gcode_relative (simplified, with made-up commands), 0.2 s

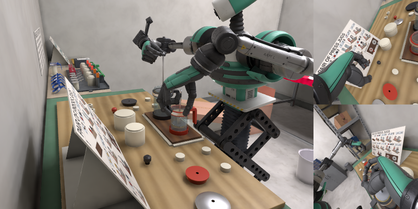R 382 -45 309, -57 73 -37, 79 61 0, 0, tips 18 36 106, 22 52 108, 6 44 65, -10 41 57, -21 41 52. L 513 322 225, 0 0 -100, -76 65 0, 30, tips 15 -25 124, 24 -69 125, 6 -69 125, -10 -40 66, -22 -39 60. Base. Camera 799 831 466, -38 -85 -36, -92 40 1

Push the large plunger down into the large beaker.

T1 G91 G1 X0.4 Y0.6 Z-5.4
T1 M100 (middle) 0.0 1.0 -1.5
T1 M100 (ring) -0.3 0.8 -1.0
T2 G91 G1 X0.0 Y0.0 Z0.0 A0.0 B0.0 C0.0 S29.3
